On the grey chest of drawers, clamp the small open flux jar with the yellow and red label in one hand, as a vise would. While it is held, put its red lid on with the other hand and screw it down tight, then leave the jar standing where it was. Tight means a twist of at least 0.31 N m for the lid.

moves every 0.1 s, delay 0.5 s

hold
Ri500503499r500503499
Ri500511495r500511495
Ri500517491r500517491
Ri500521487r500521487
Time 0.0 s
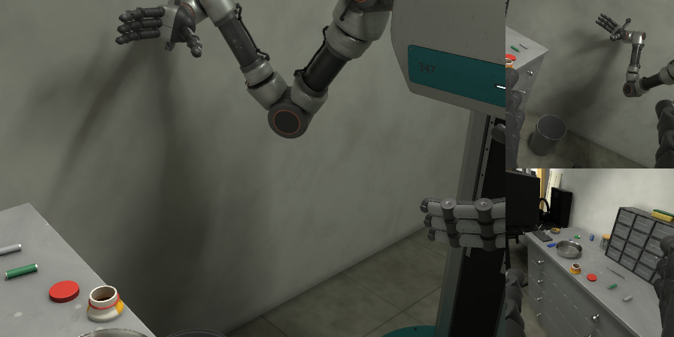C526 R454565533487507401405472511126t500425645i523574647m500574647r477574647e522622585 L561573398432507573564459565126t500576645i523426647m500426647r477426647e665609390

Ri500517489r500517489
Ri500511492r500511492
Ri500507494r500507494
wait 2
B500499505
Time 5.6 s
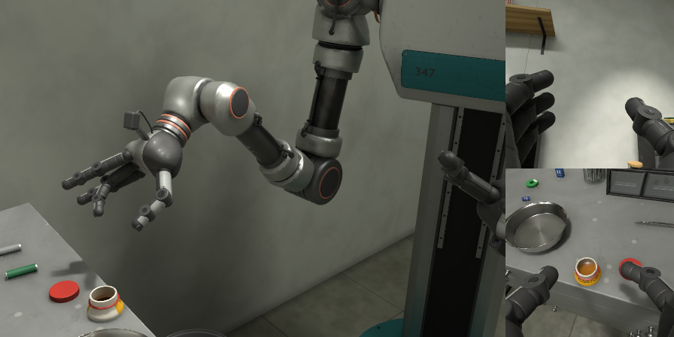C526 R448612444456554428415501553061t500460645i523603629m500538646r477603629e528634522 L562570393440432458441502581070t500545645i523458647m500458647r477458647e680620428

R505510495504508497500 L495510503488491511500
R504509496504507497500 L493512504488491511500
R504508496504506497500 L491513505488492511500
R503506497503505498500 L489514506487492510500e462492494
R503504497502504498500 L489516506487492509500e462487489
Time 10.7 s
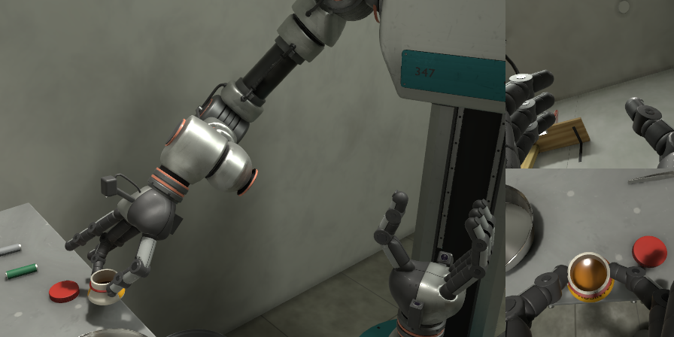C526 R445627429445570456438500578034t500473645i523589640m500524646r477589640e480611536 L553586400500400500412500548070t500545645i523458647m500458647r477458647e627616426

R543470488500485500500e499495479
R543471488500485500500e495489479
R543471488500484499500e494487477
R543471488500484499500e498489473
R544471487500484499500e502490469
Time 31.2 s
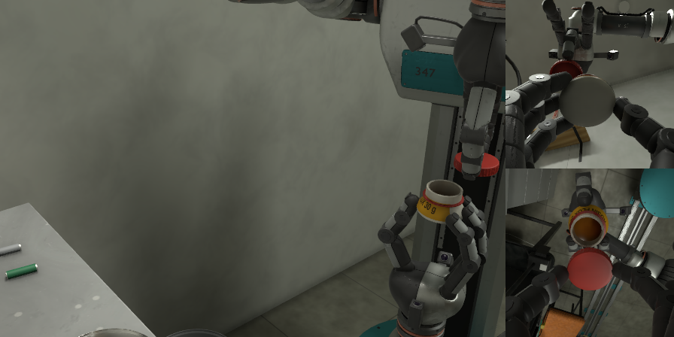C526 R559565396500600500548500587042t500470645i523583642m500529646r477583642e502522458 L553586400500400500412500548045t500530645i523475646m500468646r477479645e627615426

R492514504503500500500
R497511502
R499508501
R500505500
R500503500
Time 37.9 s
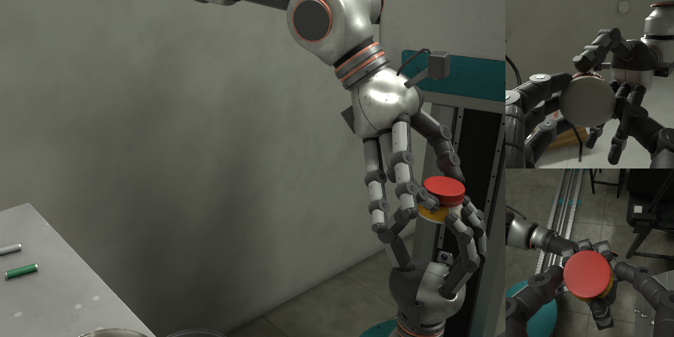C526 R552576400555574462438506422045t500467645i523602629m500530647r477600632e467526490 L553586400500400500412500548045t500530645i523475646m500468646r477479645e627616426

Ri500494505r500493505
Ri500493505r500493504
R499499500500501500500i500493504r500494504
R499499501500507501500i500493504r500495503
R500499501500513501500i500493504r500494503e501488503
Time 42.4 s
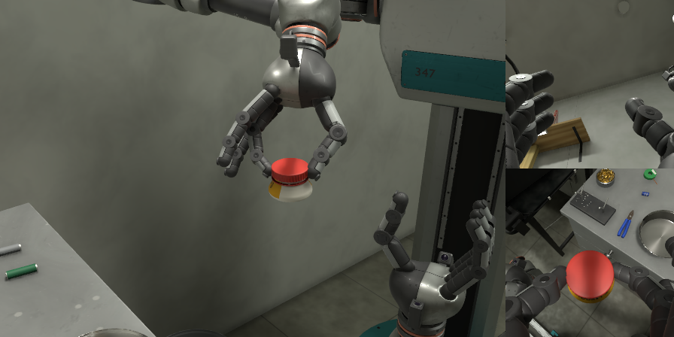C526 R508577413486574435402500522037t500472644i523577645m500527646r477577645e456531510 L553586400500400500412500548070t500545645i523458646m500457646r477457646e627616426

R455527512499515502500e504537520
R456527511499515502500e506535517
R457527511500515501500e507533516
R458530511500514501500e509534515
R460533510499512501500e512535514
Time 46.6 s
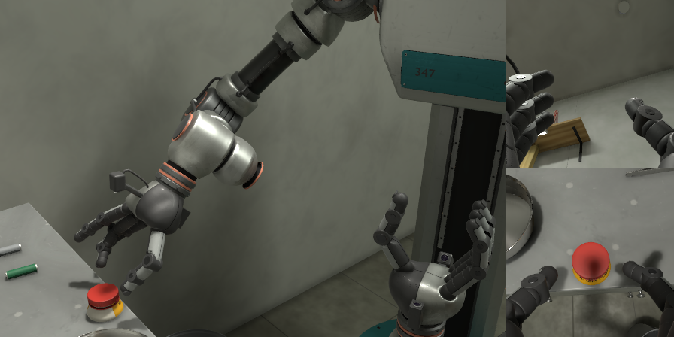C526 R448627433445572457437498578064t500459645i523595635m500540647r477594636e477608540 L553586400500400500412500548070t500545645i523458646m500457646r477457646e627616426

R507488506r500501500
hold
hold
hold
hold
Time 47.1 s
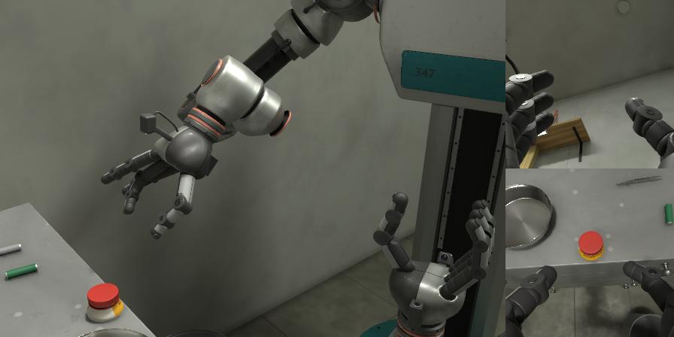C526 R459608442445572457437498578065t500458645i523602629m500541646r477602629e475606540 L553586400500400500412500548070t500545645i523458646m500457646r477457646e627616426

hold
hold
hold
hold
hold
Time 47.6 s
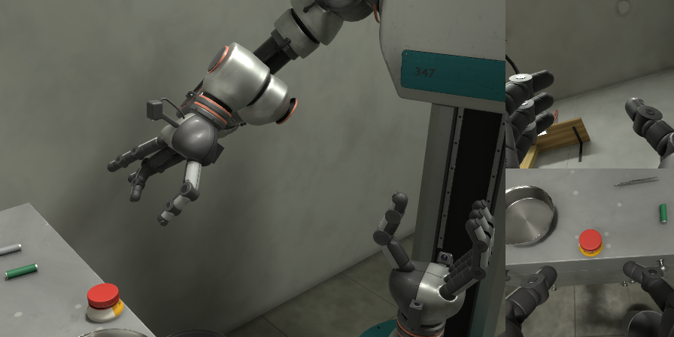C526 R461605443445572457437498578065t500458645i523602629m500541646r477603629e475606539 L553586400500400500412500548070t500545645i523458646m500457646r477457646e627616426

hold
hold
hold
hold
hold
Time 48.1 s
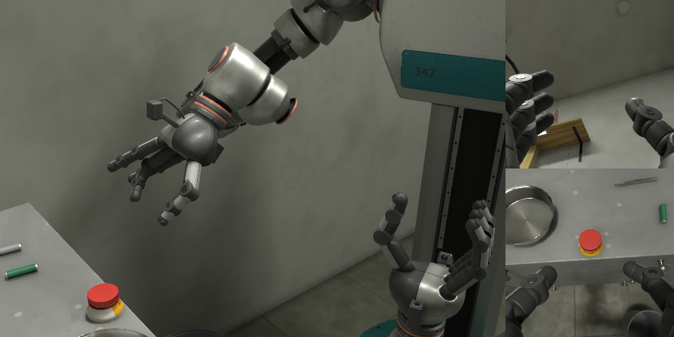C526 R461605443445572457437498578065t500458645i523602629m500541646r477603629e475606539 L553586400500400500412500548070t500545645i523458646m500457646r477457646e627616426

hold
hold
hold
hold
hold
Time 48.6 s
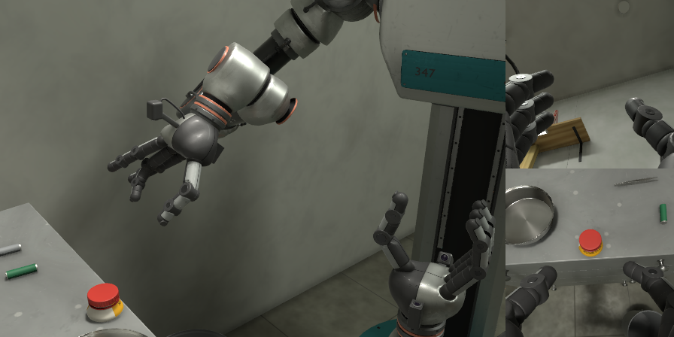C526 R461605443445572457437498578065t500458645i523602629m500541646r477603629e475606539 L553586400500400500412500548070t500545645i523458646m500457646r477457646e627616426

done
